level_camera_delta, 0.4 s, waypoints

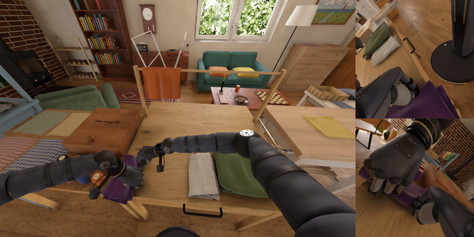R -185 616 323, -23 97 2, -97 -23 9, 0, tips 13 47 122, 21 50 125, 3 47 124, -13 47 122, -28 49 110. L -206 616 206, -18 98 2, -98 -18 9, 0, tips 12 -49 121, 21 -46 124, 4 -52 125, -13 -47 122, -28 -49 109. Base. Head 0 41. Camera 1437, 0 66 75, 100 0 0

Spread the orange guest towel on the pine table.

R485500499t506527484i497481490m502492495l500500500 L487499500t507474485i498518490m501510495r500500500l500500500 B500500500
